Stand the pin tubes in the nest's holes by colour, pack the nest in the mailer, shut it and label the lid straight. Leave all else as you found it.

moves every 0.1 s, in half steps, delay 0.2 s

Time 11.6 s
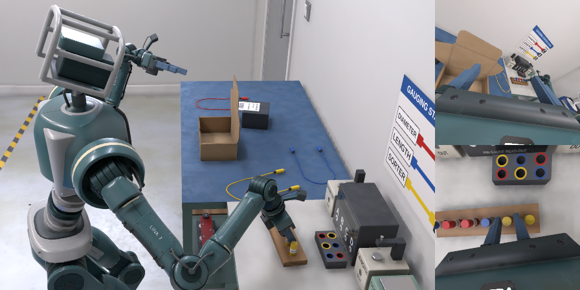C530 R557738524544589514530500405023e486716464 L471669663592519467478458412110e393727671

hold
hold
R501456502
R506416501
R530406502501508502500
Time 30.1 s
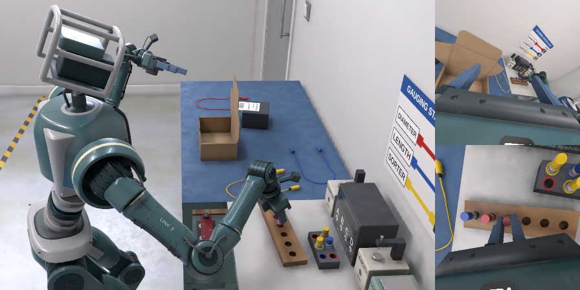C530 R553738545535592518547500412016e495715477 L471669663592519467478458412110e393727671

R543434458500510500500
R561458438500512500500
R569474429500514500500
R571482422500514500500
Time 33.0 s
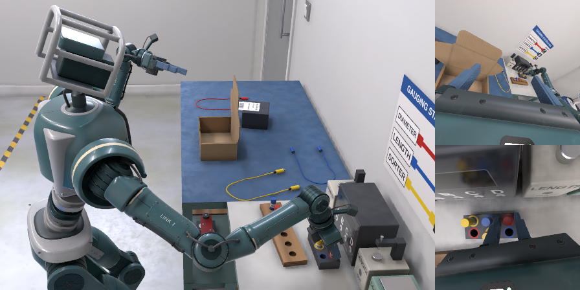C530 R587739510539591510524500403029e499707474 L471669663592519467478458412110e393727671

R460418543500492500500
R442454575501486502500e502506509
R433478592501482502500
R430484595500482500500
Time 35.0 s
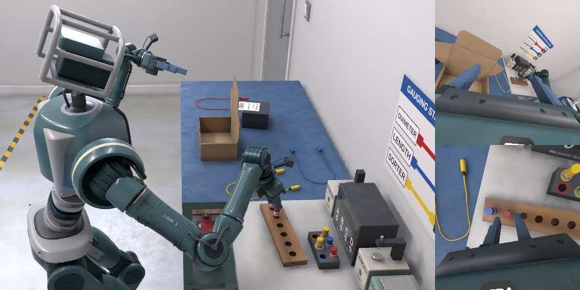C530 R549733554534592522553500415029e498715483 L471669663592519467478458412110e393727671

hold
hold
R499500498500498500471
hold
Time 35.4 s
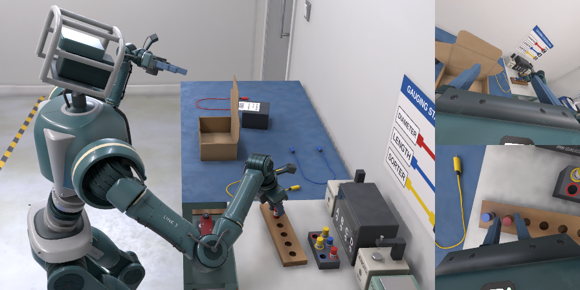C530 R551738555534592522553500415029e497717484 L471669663592519467478458412110e393727671

hold
hold
hold
hold
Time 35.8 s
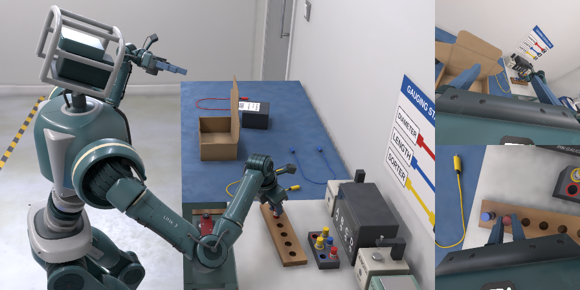C530 R551738555533592522554500416017e497717483 L471669663592519467478458412110e393727671

R501458502499502498500
R504418499
R520408484500508500500
R542430463500516500500
R561452445500522500500
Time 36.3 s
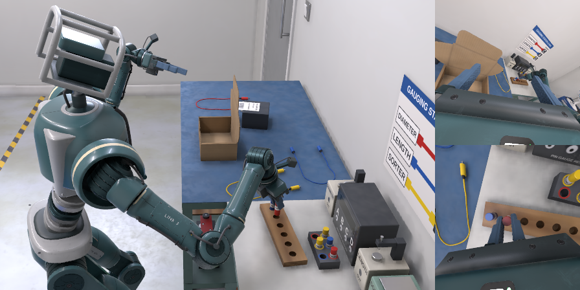C530 R552728555535591521553500415017e501711485 L471669663592519467478458412110e393727671

R567468433500524500500
R567482423500526500500
R563494419499526498500
R550518429499522498500e492500481
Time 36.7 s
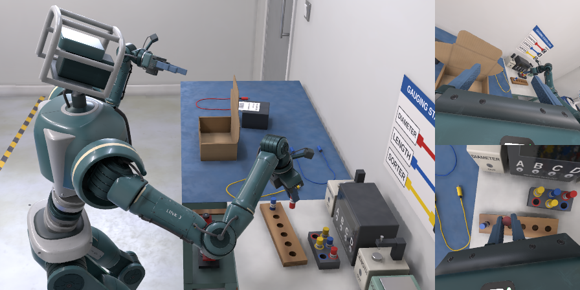C530 R563719545536592516541500409017e503706485 L471669663592519467478458412110e393727671

R537538444499516498500e486514483
R519534469500508500500
hold
hold
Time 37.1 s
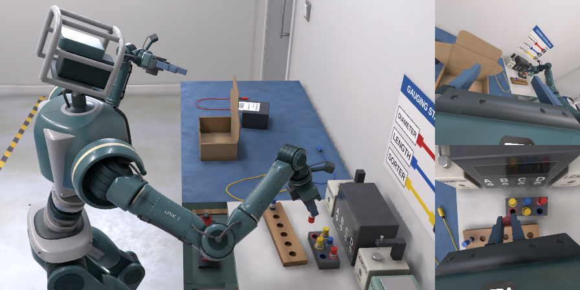C530 R574722531539592510526500404017e502705481 L471669663592519467478458412110e393727671

R500500500
hold
hold
hold
R510516502
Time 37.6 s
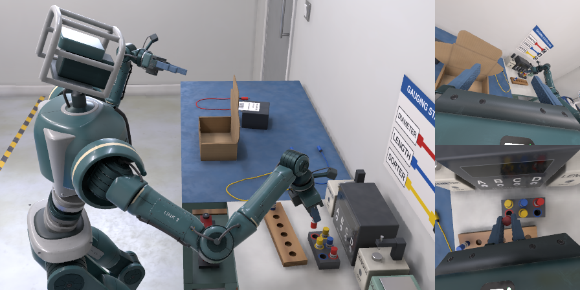C530 R575723529539592510525500403017e502706480 L471669663592519467478458412110e393727671

R520532502
R515542503
R507540502
R501538502
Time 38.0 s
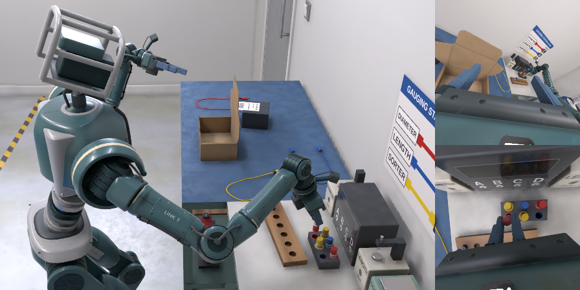C530 R577728529539592510525500403017e502707481 L471669663592519467478458412110e393727671

R500536500
R500534500
R500532500500500500515
R500520500500500500513
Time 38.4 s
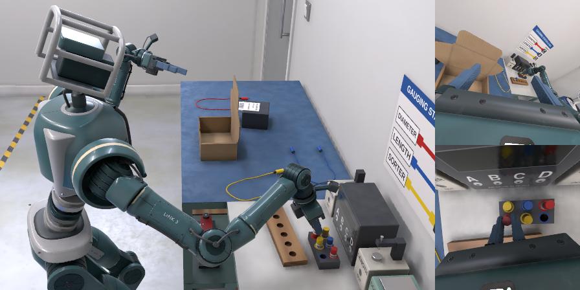C530 R578736530539592510525500403017e500709481 L471669663592519467478458412110e393727671

hold
hold
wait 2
R491454505
R480414513502496499500
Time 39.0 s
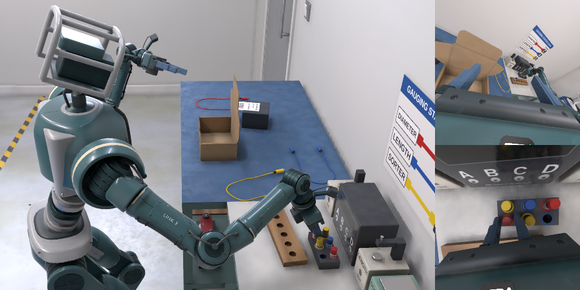C530 R578739530539592510525500403030e499711480 L471669663592519467478458412110e393727671

R460416543502486499500
R441450573500478500500
R432472591500472500500
R426482593500472500500e505514532
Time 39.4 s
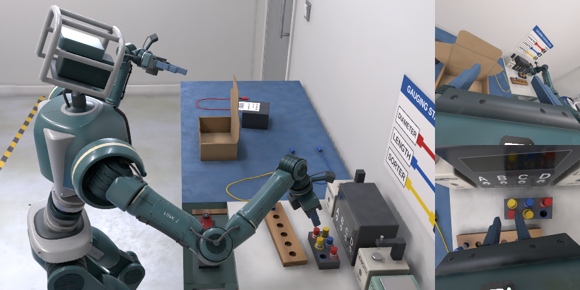C530 R571725536539591513531500405030e502707482 L471669663592519467478458412110e393727671

R421488587500472500500e504518533
R419500581500472500500
R430526569501474502500
R449550554501480502500
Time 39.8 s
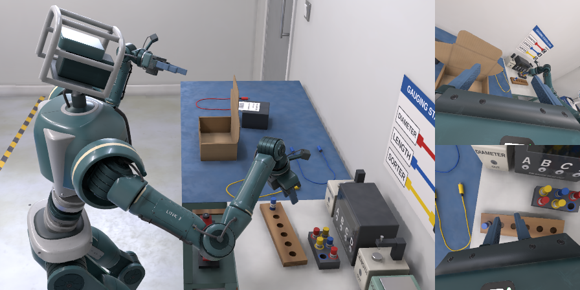C530 R555722554536591520550499413030e502710488 L471669663592519467478458412110e393727671

R474540531
hold
R498500501
hold
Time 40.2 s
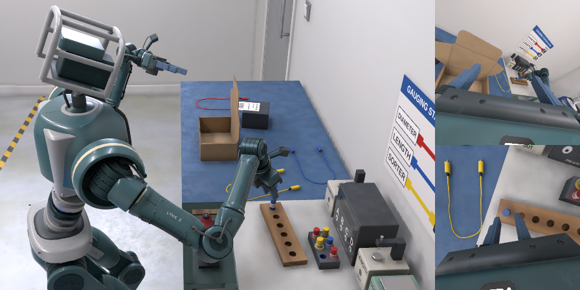C530 R546729563533591524559500419030e501714489 L471669663592519467478458412110e393727671

hold
hold
R508518504500498500500
R515536509
R516548513
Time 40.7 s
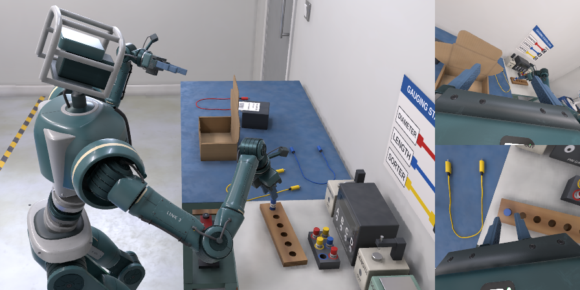C530 R546729563533591524559500419030e501714489 L471669663592519467478458412110e393727671

R514542512498500501500
R509526505
hold
hold
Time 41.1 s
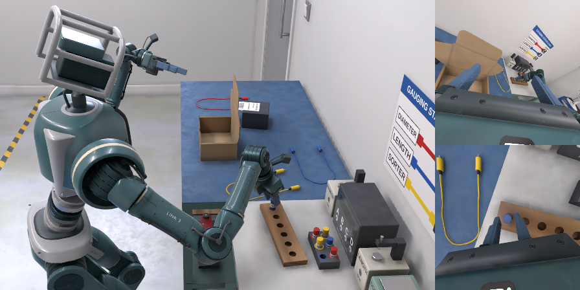C530 R549737565532592524560500420030e500717491 L471669663592519467478458412110e393727671

R500500500500500500471
hold
hold
hold
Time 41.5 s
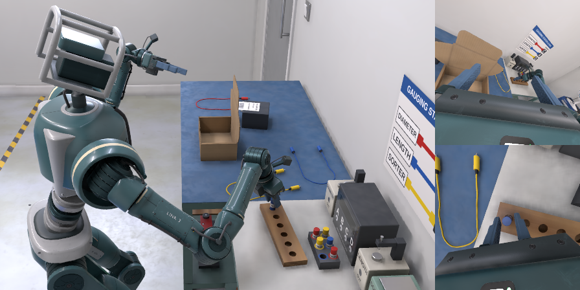C530 R550738566532592524560500420028e500717491 L471669663592519467478458412110e393727671

hold
hold
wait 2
R500454500502500499500
R503412495
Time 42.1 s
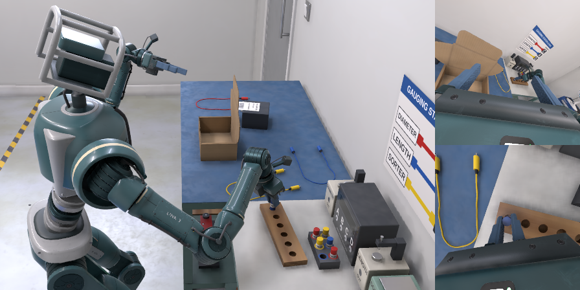C530 R550738566532592524560500420016e500717491 L471669663592519467478458412110e393727671

R519410469502506499500
R535438438500512500500e508472478
R548464413500518500500e498480463
R553476406500518500500e495482455
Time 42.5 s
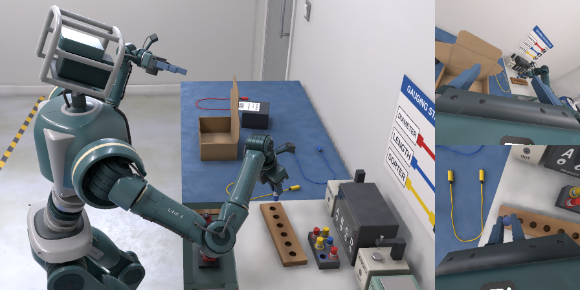C530 R552724562534591524558500418016e503711491 L471669663592519467478458412110e393727671

R552486402500520500500e492482452
R551486400500520500500e489484455
R548490397499520498500
R545494397499520498500
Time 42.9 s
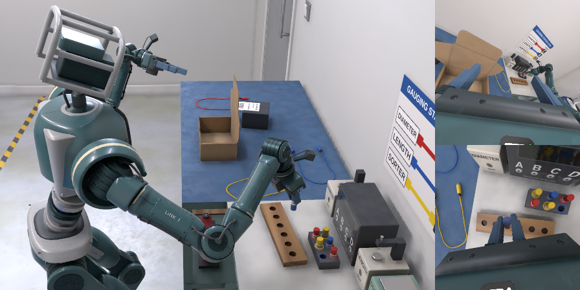C530 R563719542536591519546501411016e502707482 L471669663592519467478458412110e393727671

R541498395500520500500
R538502397500520500500
R533524410500516500500
R525542429498514501500
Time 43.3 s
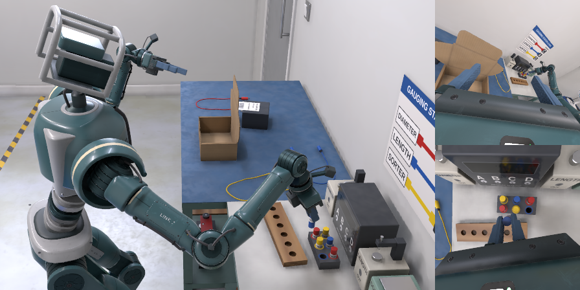C530 R573718518539591513531501405016e498703471 L471669663592519467478458412110e393727671

R514534460
R504512486
R500500500
hold
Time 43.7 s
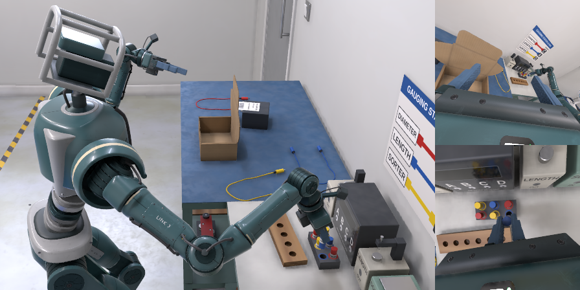C530 R577724508539591511525500403016e496704467 L471669663592519467478458412110e393727671

hold
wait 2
R510516502
R518532506
R514540504
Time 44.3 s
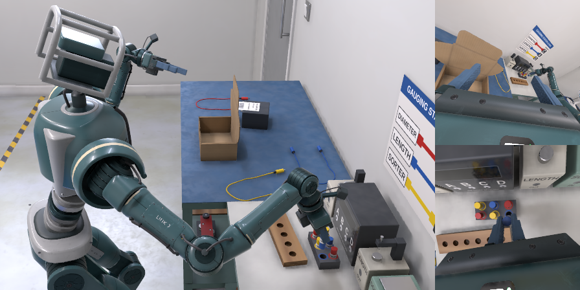C530 R577724508539591510525500403016e496704468 L471669663592519467478458412110e393727671

R506538501
R500536500
R500534500
R500532500
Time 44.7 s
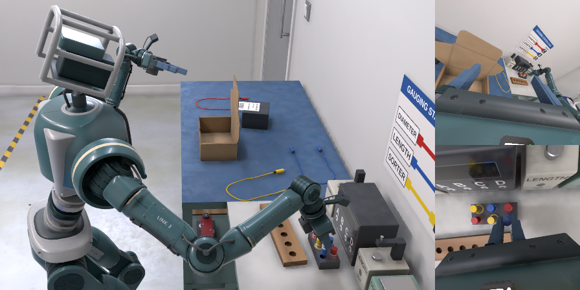C530 R580731509539591510525500403016e496706469 L471669663592519467478458412110e393727671

R500532500502500499514
R500520500502500499513
R500506500
hold
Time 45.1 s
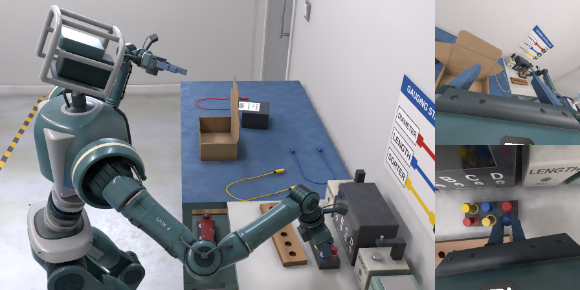C530 R580738509539591511525501403021e494708468 L471669663592519467478458412110e393727671

hold
hold
R496460501498496501500
R491428502498492501540e513480503
R494434505496480501540
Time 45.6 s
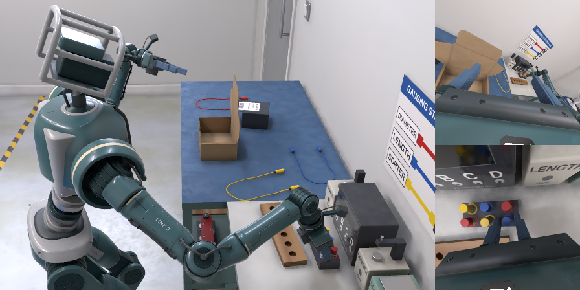C530 R579739509539591511525501403029e494708468 L471669663592519467478458412110e393727671

R499470508494470505540
R503492510492464506534
R503498513494462505500
R502500512494462505500
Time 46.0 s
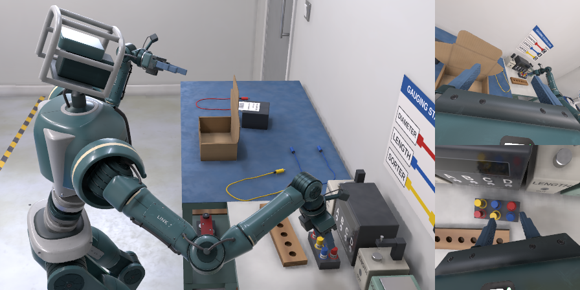C530 R579727510535592514541498409055e497704469 L471669663592519467478458412110e393727671

R503500510494462505500
R503502510494464505500
R504502512494464505500
R503502510493462503500
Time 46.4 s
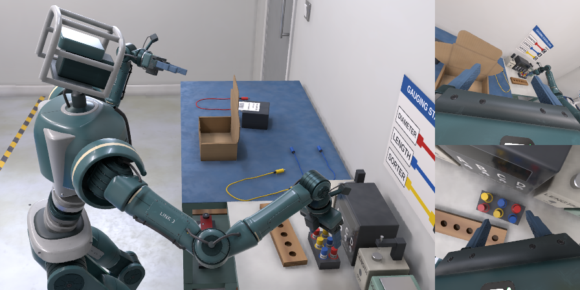C530 R579727513528594518565496424076e500702472 L471669663592519467478458412110e393727671

R503502510493462503500
R502502512494464505500
R502502512492464506500
R502504509492462506500
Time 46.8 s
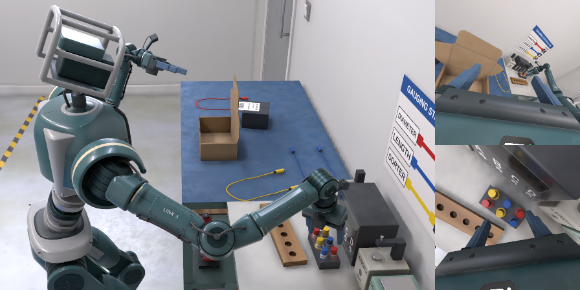C530 R580728515520596520583495444076e503699476 L471669663592519467478458412110e393727671

R503504510494462505500
R502502509494464505500
R502500509493464503500
R503502507493464503500
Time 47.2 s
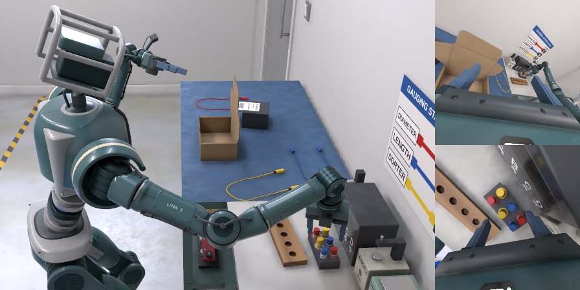C530 R580729517510598519595496469076e506696482 L471669663592519467478458412110e393727671

R505502509494462505500
R505502509494462505500
R502502509494466505500
R501500504495478504500
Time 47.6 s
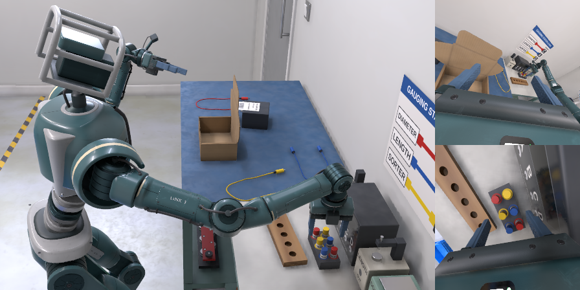C530 R581729519501599515600499499076e510690490 L471669663592519467478458412110e393727671

hold
hold
hold
hold
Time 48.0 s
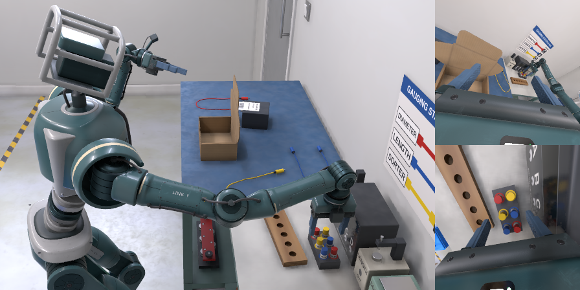C530 R581729520498599513600501509076e511688494 L471669663592519467478458412110e393727671

R502528499
R502554496502500499500
R502564496
R502554499
R500550500
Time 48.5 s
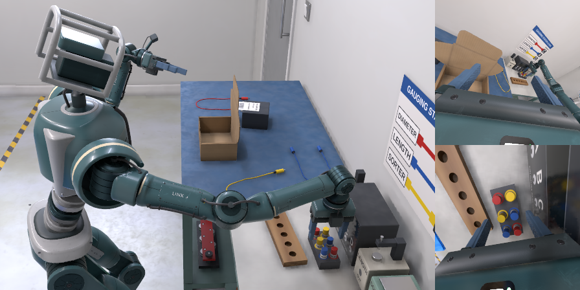C530 R581736519499599514600500509076e510692493 L471669663592519467478458412110e393727671

R500546500
R500528500
hold
R500500500
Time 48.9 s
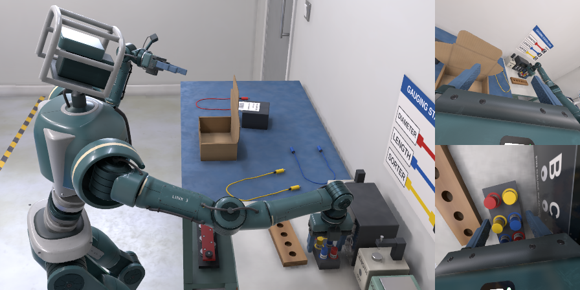C530 R582745519499599514600500509076e509695494 L471669663592519467478458412110e393727671

R500500500499500498460
R500500500499500498460
R500500500500500500460
R500500500500500500460
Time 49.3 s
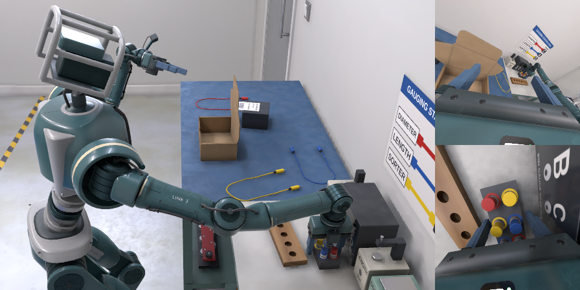C530 R582746519499599514600500509072e509696494 L471669663592519467478458412110e393727671

R500500500500500500490
R500500500500500500490
R500500500500500500490
hold
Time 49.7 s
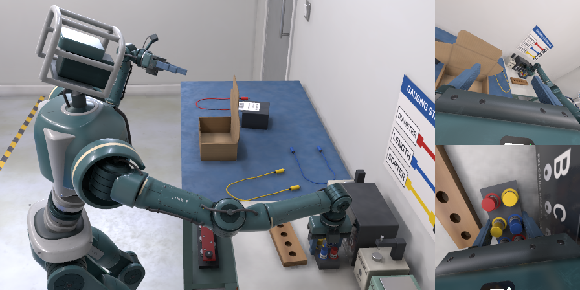C530 R582746519499599514600499509058e509696493 L471669663592519467478458412110e393727671

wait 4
R500462500
R500426500
R498402504e509466498
R492404509501498502500e505468503
R483412524
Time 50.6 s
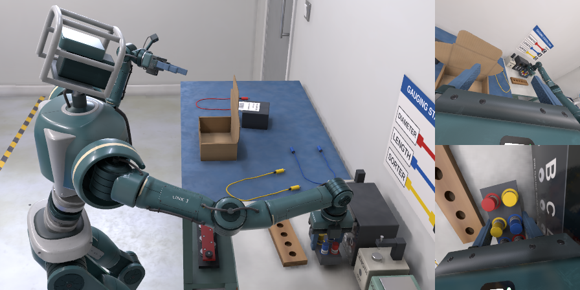C530 R582739519500599514600499509058e510693492 L472669663592519467478458412110e393727671

R474426534500496500500
R480454526
hold
hold
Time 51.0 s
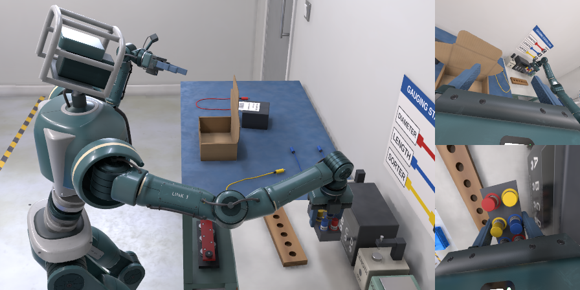C530 R578722523499599514599499510058e510688492 L471669663592519467478458412110e393727671

hold
hold
B500502499
B500505498
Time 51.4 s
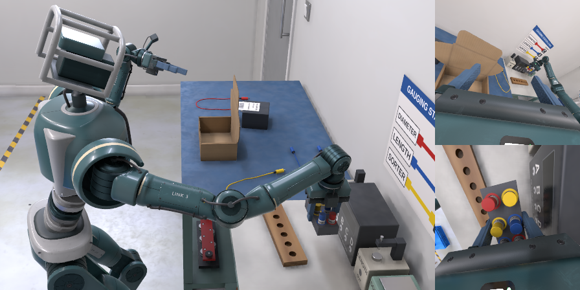C530 R577720524499599514599500511058e510688492 L471669663592519467478458412110e393727671

B499508497
B499511495
B499514494
B499517492
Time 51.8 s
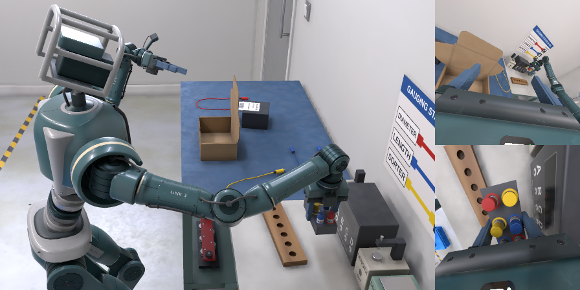C530 R576720525499599514599500510058e509688493 L471669664592519466477458412110e393727672

B499520491
B499523490
B498526489
B498528488
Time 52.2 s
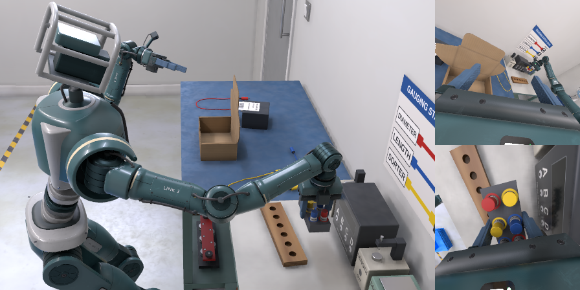C530 R571720528499599514600499508058e503688498 L470669670591519464475458413110e392727681

B498531487
B498533486
B498535485
B498536484
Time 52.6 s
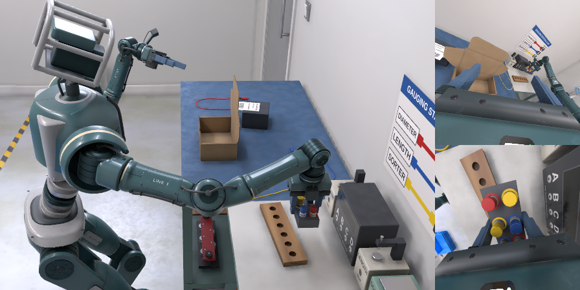C530 R565720533500599514600499504058e497688504 L469669677590519461472458414110e391727689

B498537484
B498539483
B498540483
B497541482
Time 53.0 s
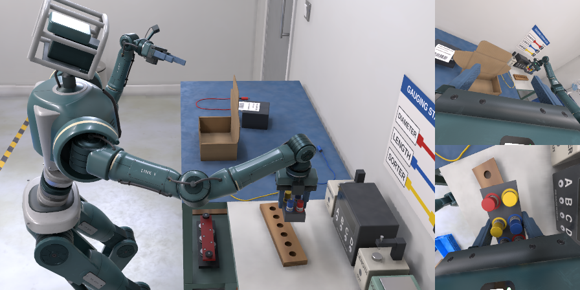C530 R557720539501599514600499500058e488688513 L468669688588519457468458415110e391727703

B497541482
B498541482
B498541482
B498540483
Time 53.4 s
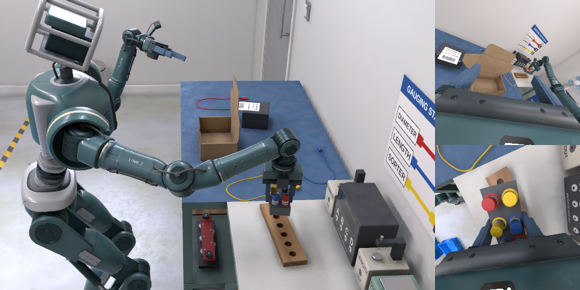C530 R547720547501599514600499494058e476688526 L466669701585519452463458417110e391727722

B498540483
B498539483
B497538483
B497536484
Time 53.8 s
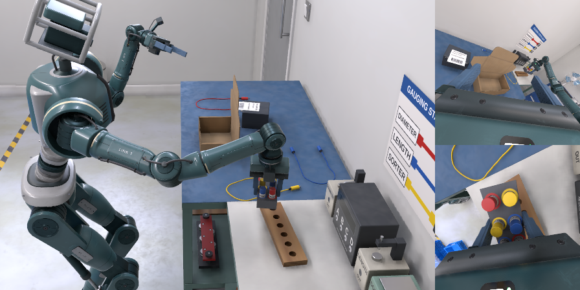C530 R540720554502599514599499489058e469688535 L466669711583519448459458419110e391727734

B498535485
B499533486
B498531487
B498529487
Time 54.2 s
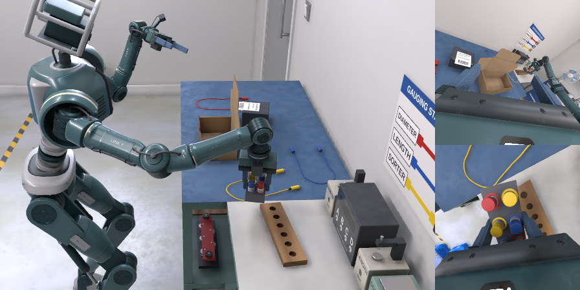C530 R533720561503599514599499484058e459688548 L467669723580519444455458421110e393727751

B498526488
B499523490
B499521491
B499518492
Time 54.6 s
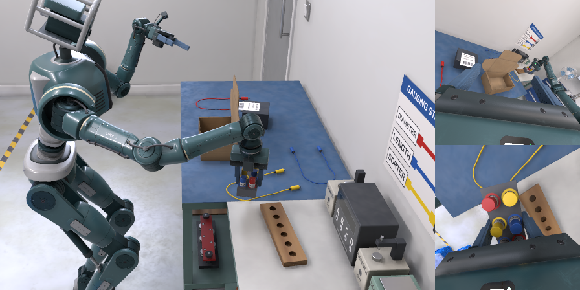C530 R527720567503599513598499481058e454688556 L467669730578519441453458423110e395727761

B499515494
B499511495
B499508496
B499505498
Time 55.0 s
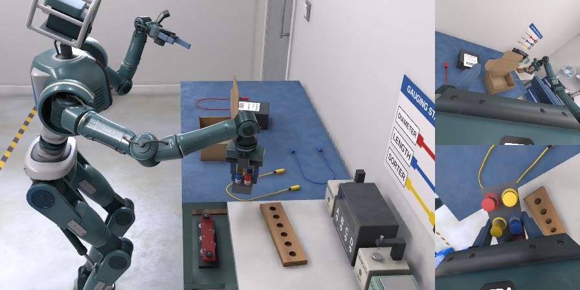C530 R525720570503599513598499479058e452688560 L468669735577519440451458424110e396727766

hold
hold
hold
R485496543500496500500
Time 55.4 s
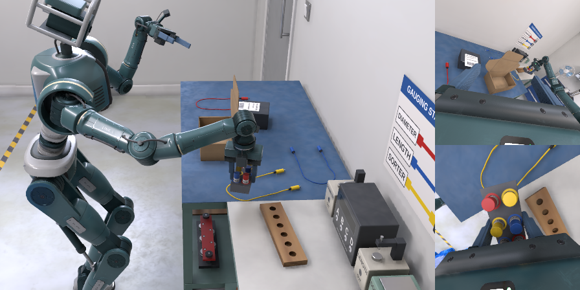C530 R524720571503599513598499479058e450688562 L468669736577519439451458424110e396727768

R472494587500492500500e487520490
R462496610500490500500e490510488
R461496608501492502500e494494489
R463498607501492502500e502488499
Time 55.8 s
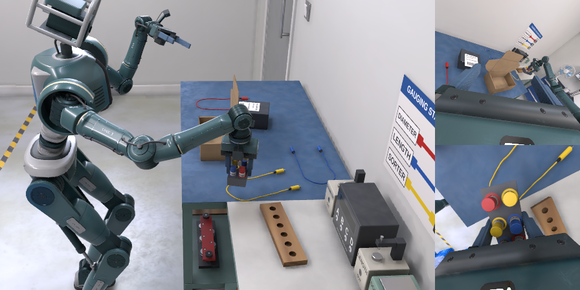C530 R520719582504599513598499482058e449690561 L468669736577519439451458424110e396727768

R464496608501490502500e508488509
R462496610503490500500
R462496610502490499500e516498526
R463496607500490500500e518494532
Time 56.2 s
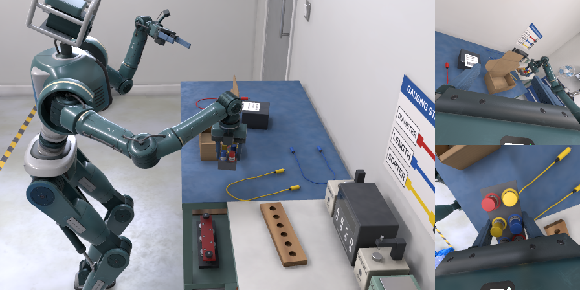C530 R512719604502599513599500489058e450689560 L468669736577519439451458424110e396727768

R463494607501492502500e523494541
R464496608501492502500e522498546
R464498608500490500500e523500554
R463496607500490500500e522500559
